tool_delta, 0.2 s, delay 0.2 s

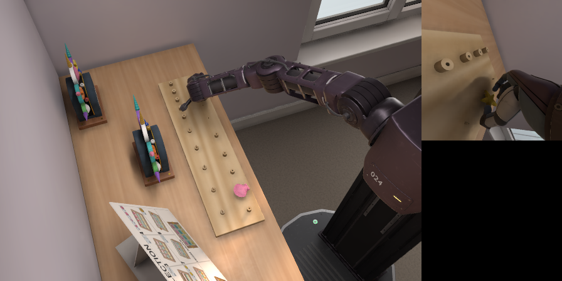R -34 1192 978, 34 90 26, -47 -7 88, 21, tips 13 16 90, 14 62 91, 5 37 62, -8 34 56, -18 33 50. Base. Camera 1215, 0 84 54, 100 0 0

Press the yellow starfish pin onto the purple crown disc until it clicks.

R502499508500500500499t501500501i500500500m500500500r500500500l500500500 B500500500
